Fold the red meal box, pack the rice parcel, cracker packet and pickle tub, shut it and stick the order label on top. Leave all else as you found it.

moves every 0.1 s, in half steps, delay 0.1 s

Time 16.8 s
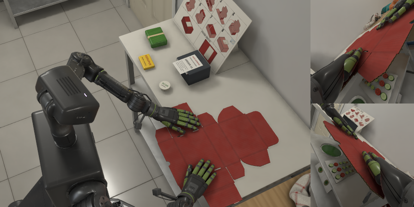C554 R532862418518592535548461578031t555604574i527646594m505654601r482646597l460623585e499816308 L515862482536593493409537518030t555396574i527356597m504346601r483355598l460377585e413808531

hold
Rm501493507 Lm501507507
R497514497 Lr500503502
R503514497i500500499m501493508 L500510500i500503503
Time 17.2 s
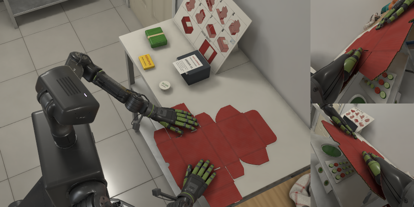C554 R532862418518592536548460578030t555604574i527644596m505654601r483645597l460623585e499816308 L514862482536593494409537517030t555396574i527357597m504346601r483355598l460377585e413808531

R509514499r502493508 L506510500
R513514499i499499500m500493508l499500500 L510512502m501507507r500504504
R515514500i500500501m498493507 L514512503
R513516501i500500501r500494506 Lm501506507
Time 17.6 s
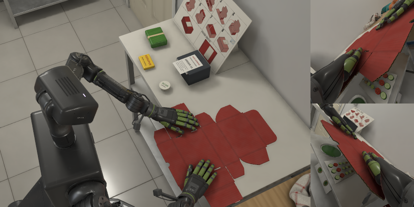C554 R533862418518592536547460578029t555604574i527644596m507653602r484645598l460622586e499816308 L515862482536593494409537517029t555396574i527358598m504347602r483357598l460377585e414809531

Rm497494506r499494506 Lm501506507r500503503
Rl501500500 L502512501m500506506
Rm496494506r498494506
R503512497r498494506 L502508501m500505505r500502503
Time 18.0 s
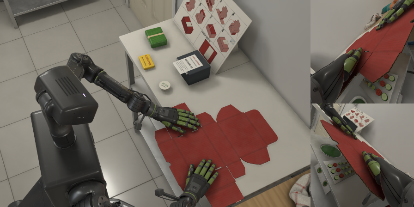C554 R534862418518591536547460579029t555604574i527644597m506653602r485645598l460622586e500815308 L517862482537593494409538518028t555396574i527358598m505348603r483357599l460377585e414809530

R503492497m496494506r497494506 L502484501
R502472494491498507500r497494505 L504460506501500509500
R497472486493488506500m496495505 L514452536505508509500i500498499r500498498
R485478479496478505500m499501500r499501499 L523458567508516507500i500497498m500496496r500496496
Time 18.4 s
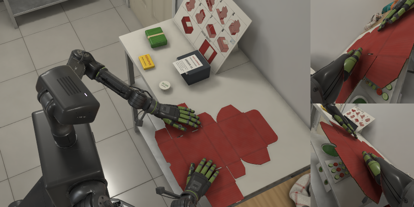C554 R534859418516593534546463581026t555604574i527644597m503648607r482639603l461622586e502813308 L517857484534594494408534519025t555396574i527359600m505352608r483359602l460377585e415806532

R480484475497476503500m501505495r501504496 L527466578509520506500i500498498m500495494
R477486476497476501500m502505494r501505496 L529470574509520506500m500495495
R470490477499478502500m502504496r501504496 L528474571509518504500e528442511
R463492479499482502500 L529476568510518502500e526460506
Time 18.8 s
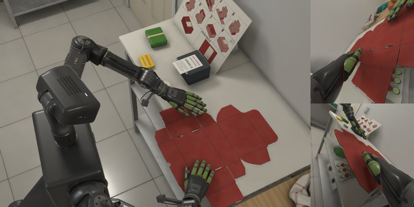C554 R530856413509594534531465588028t555604574i527644597m503652603r482643599l461622586e505801304 L524850500529596496410528534029t555396574i527358599m505347602r483355598l460377585e419792537

R457494479500486500500 L530480566510518502500i500501500e526488500
R445500480500492500500m500500499 L536484566512522503500
R433506480m500501498 L546486570515528500500
R428514480 L547490566517528496500i500495494
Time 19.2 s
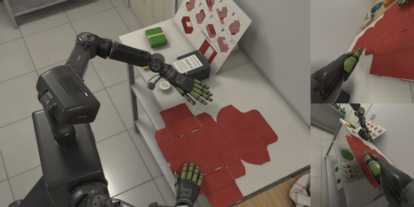C554 R519856409505594534524465591029t555604574i527644597m504653603r482645598l461622586e503796299 L531846515527596499417524550027t555396574i526362603m505347602r483355598l460377585e425787537

R432518482m500501498 L545494559517526494500
R455522489m500502497 L544498552520526493500
R483522495 L541500544521524491500
R498524499m500502497 L526502526516514493500i500501500
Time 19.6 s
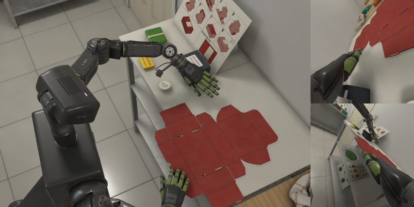C554 R508860405505594534524466591028t555604574i527644597m504651605r482645598l461622586e495800295 L542845528532595505430520569029t555396574i526359600m505347602r483355598l460377585e437792534

R498524499
R498524499m500502497 L497496501i500501500
R498522499m500503496 L496498499i501495494
R498514499m500503495 L510512480499504497500
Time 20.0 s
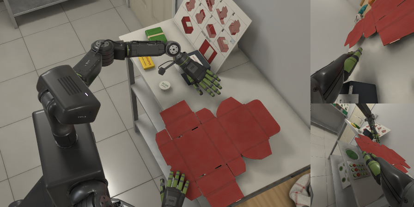C554 R508865406505594534524465591028t555604574i527644597m504651605r482645598l461622586e494803296 L544846531534593509433518572027t555396574i526362604m505347602r483355598l460377585e441793532

R498506499 L523526458499508497500
L530530447498510499500
L530526445498512499500i500501500e539514479
Rm500501498 L532520442499512497500
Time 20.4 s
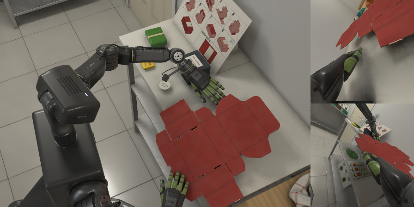C554 R508867406505594534524465591028t555604574i527644597m504652605r482645597l461622586e494805296 L548851523536593506437519575028t555396574i527359600m505347602r483355598l460377585e445797529

Rm500500499 L532516442499512497500i500497496
Rm500502497 L531516439496512499500
L531510439494508498500
L527508438492504499500
